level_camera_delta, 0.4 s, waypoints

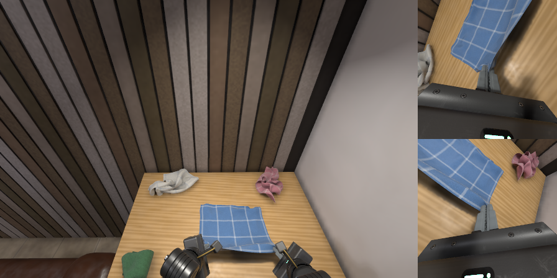R 241 700 266, -8 70 70, 65 -50 57, 2. L -9 701 270, 30 79 54, 25 48 -84, 2. Base. Head 0 38. Camera 1610, 0 62 79, 100 0 0

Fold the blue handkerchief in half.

R499527449492498493498 L500527450485508497498 B500500500
